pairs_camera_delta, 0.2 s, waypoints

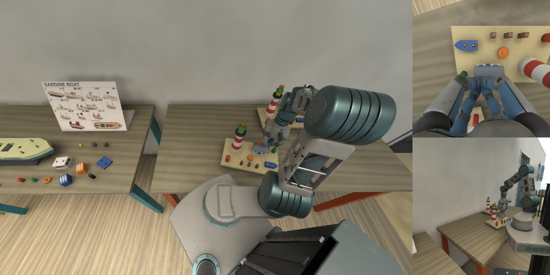R 318 25 750, 0 58 81, -52 -69 50, 0, tips 0 -8 158, 10 0 158, 0 9 158, -10 0 157. Base. Head -35 54. Camera 756, 0 -58 -81

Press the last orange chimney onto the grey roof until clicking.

position x=+0 y=+0 z=+2 rotation rx=-0.2 ry=+0.0 rz=+0.0 thumb thumb_x=+0 thumb_y=+24 thumb_z=-16 index index_x=-35 index_y=+0 index_z=-26 middle middle_x=+0 middle_y=-33 middle_z=-25 ring ring_x=+32 ring_y=+0 ring_z=-24 | base forward=+0 left=+0 turn_left=+0.0
